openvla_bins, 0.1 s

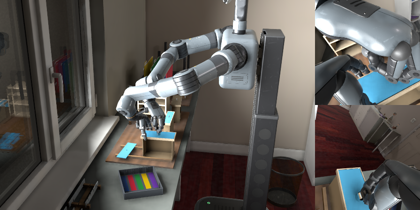R 4 115 1870, -1 93 37, 52 32 -79, 0, tips 12 39 121, 24 50 123, 6 61 123, -13 41 58. L -52 139 1894, 29 91 30, -19 37 -91, 71, tips 17 -3 124, 28 -90 125, 6 -90 125, -14 -43 57. Base. Camera 967, 1 -93 -37

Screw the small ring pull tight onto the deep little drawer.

128 128 128 129 141 133 0 128 128 128 128 128 128 128 127 128 128 128 128 128 128 128 128 128 128 148 128 128 128 128 128 128 128 128 128 128 128 128 128 128 128
